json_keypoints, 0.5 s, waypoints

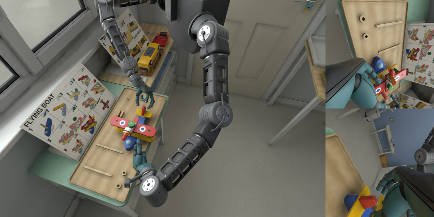R 367 196 103, 42 48 -77, -72 69 4, 49, tips 15 15 125, 24 79 126, 6 79 126, -10 40 66. L 481 439 181, -25 -96 11, -26 18 95, 32, tips 15 -14 125, 15 -79 126, 6 -43 74, -10 -40 66. Base. Camera 500 781 867, -23 -55 -81, -91 42 -3
{"right": {"points": [316.8, 138.3, 195.6, 391.5, 172.0, 101.4, 341.9, 219.4, 104.0], "thumb": [14.9, 15.2, 124.7], "index": [23.6, 78.8, 125.5], "middle": [6.4, 79.0, 125.6], "ring": [-9.9, 40.0, 65.7]}, "left": {"points": [511.0, 554.5, 167.0, 474.1, 443.9, 205.3, 487.5, 434.5, 156.0], "thumb": [14.6, -14.3, 124.5], "index": [15.1, -79.2, 125.9], "middle": [6.3, -43.3, 74.1], "ring": [-10.1, -40.3, 66.0]}, "base": [0.0, 0.0, 0.000]}

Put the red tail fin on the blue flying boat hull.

{"right": {"points": [286.6, 95.5, 254.8, 361.6, 128.7, 160.5, 311.0, 176.8, 163.2], "thumb": [15.0, 14.2, 124.7], "index": [23.6, 79.4, 125.5], "middle": [6.3, 79.6, 125.6], "ring": [-9.9, 40.0, 65.8]}, "left": {"points": [510.9, 553.9, 166.7, 474.0, 443.2, 205.0, 487.3, 433.9, 155.7], "thumb": [14.7, -14.3, 124.5], "index": [15.2, -79.3, 125.9], "middle": [6.2, -43.4, 74.2], "ring": [-10.1, -40.3, 66.1]}, "base": [-0.1, 0.1, 0.000]}
